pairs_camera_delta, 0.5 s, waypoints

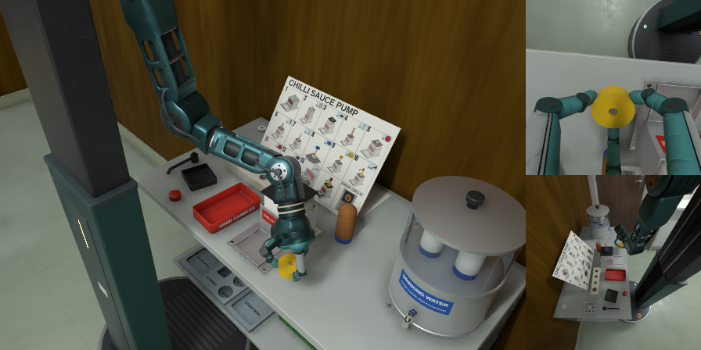R 66 214 1060, 0 78 62, -31 -59 74, 52, tips 0 -35 152, 29 17 151, -30 17 152. Base. Camera 907, 1 -78 -62

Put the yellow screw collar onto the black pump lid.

position x=-1 y=+1 z=+0 grip=-15 thumb thumb_x=+0 thumb_y=+30 thumb_z=-13 index index_x=-36 index_y=-21 index_z=-21 middle middle_x=+37 middle_y=-21 middle_z=-21 | base forward=-30 left=+1 turn_left=-4.1
